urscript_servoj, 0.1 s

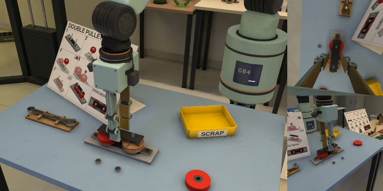R joints 19 52 80 0 48 -109, 898 -295 79, 0 0 -100, -100 1 0, 52. Torso joints 152. Camera 1529 75 635, -78 -36 -52, -42 91 0
servoj([0.3291, 0.9012, 1.4024, 0.0045, 0.8377, -1.8960])
rq_move(180)
set_torso([0.152])

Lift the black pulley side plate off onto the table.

servoj([0.3284, 0.9017, 1.4004, 0.0024, 0.8403, -1.8942])
rq_move(214)
